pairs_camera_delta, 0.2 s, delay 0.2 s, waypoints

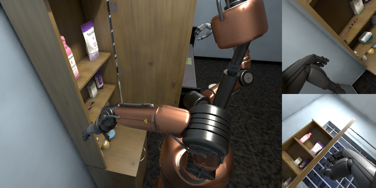R 336 -335 897, -72 58 38, -69 -61 -39, 12, tips 13 27 104, 17 51 106, 4 52 106, -10 53 102. L -187 194 672, 3 78 63, 98 12 -19, 81, tips 13 10 103, 18 -89 104, 3 -89 105, -11 -90 102. Camera 1120, -3 -78 -63

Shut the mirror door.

R: position x=-39 y=-22 z=+15 rotation rx=-0.2 ry=-1.1 rz=-0.6 grip=+1 thumb thumb_x=+0 thumb_y=+0 thumb_z=+0 index index_x=+0 index_y=+0 index_z=+0 middle middle_x=+0 middle_y=+0 middle_z=+0 ring ring_x=+0 ring_y=+0 ring_z=+0 | L: position x=-1 y=-1 z=+0
